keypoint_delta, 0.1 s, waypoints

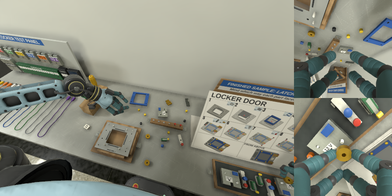R 560 536 44, 15 98 9, -50 0 86, 19, tips 19 -16 130, 19 19 131, -19 6 130, -19 -6 130. L -114 453 322, 62 77 14, -23 0 97, 21, tips 19 18 131, 19 -19 131, -19 -18 131, -19 18 131. Base. Camera 613, 0 77 63, 100 0 0

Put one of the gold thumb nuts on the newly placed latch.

R500503500493500514508500488t500507497i500489496m500490495r500510495 L500500500501500495499500504t500500500i500499500m500501499r500500500
